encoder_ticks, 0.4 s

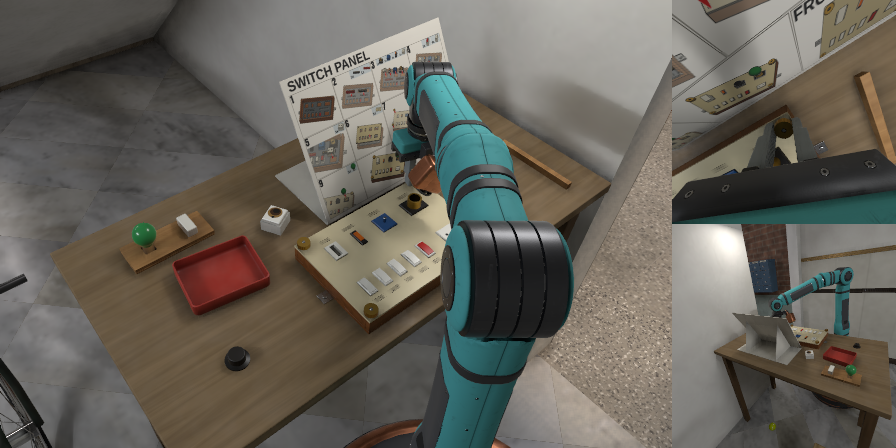R joints 51 -2 109 0 73 160, 413 -443 894, 0 0 -100, -52 -85 0, 24. Base. Camera -13 387 1710, 42 -55 -72, -78 -62 2
2633,2027,3285,2045,2879,3868,24,0,0,2048

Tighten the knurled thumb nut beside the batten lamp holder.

2633,2027,3286,2046,2879,3941,15,0,0,2048
